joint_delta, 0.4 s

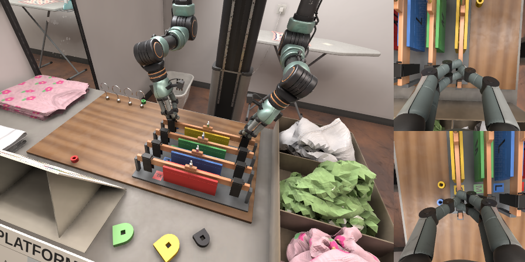R joints -7 -4 102 17 -94 0, 379 -133 943, 1 36 -93, 100 0 1, 0, tips 0 -6 145, 12 3 146, -12 0 144. L joints -7 -2 101 23 -93 1, 379 130 944, 1 -42 -91, -100 0 -1, 0, tips 0 6 145, 12 -3 146, -12 -1 144. Torso joints 938. Base. Camera 955 102 1397, -74 -19 -64, -30 95 6

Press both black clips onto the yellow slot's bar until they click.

R505503474501515496500t500505497i500496498m500499500 L506503473504514495500t500498499i500501500m500499502 T498 B500500500
